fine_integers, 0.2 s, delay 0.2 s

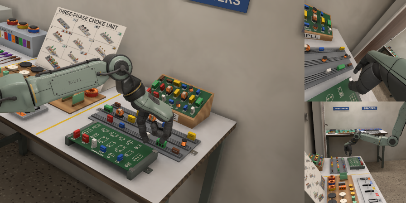R 652 -12 75, 2 -2 -100, 91 -41 3, 17, tips 20 31 149, 20 82 150, 8 53 89, -13 49 80. Base. Camera 213 -753 628, 44 78 -45, 89 -43 12
65190,-1221,7522,26113,16883,92,1699,1984,3107,14895,2048,8167,15002,758,5266,8886,-1329,4852,7957,0,0,0

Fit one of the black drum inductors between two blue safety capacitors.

72346,-171,7088,21446,22624,352,1676,1980,3058,14918,2098,8120,14929,741,5281,8917,-1327,4852,7968,-9,0,-5
